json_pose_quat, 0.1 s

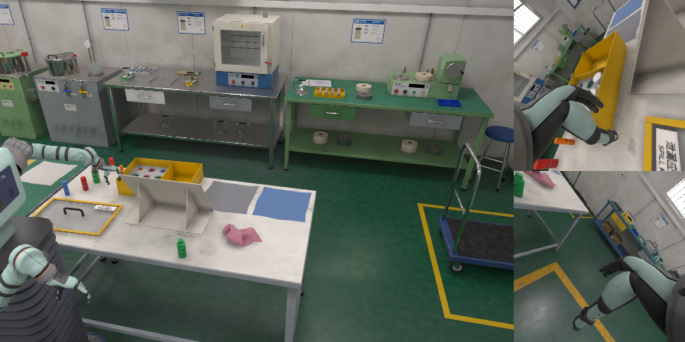R 407 -269 236, 0 0 -100, 100 0 0, 81, tips 13 -10 103, 18 89 104, 3 90 105. L 222 595 147, 0 1 -100, -77 -64 0, 46, tips 13 -10 105, 18 -69 105, 3 -69 105. Base. Camera 1021 -1142 1232, -2 86 -50, 100 3 1
{"right": {"position": [0.407, -0.269, 0.236], "rotation": [0.001, -0.707, -0.707, 0.001], "gripper": 0.081, "thumb": [0.013, -0.010, 0.103], "index": [0.018, 0.089, 0.104], "middle": [0.003, 0.090, 0.105]}, "left": {"position": [0.222, 0.595, 0.147], "rotation": [0.002, -0.906, 0.424, 0.002], "gripper": 0.046, "thumb": [0.013, -0.010, 0.105], "index": [0.018, -0.069, 0.105], "middle": [0.003, -0.069, 0.105]}, "base": [0.000, 0.000, 0.000]}

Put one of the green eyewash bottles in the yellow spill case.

{"left": {"position": [0.216, 0.554, 0.139], "rotation": [-0.001, -0.905, 0.425, 0.002]}}
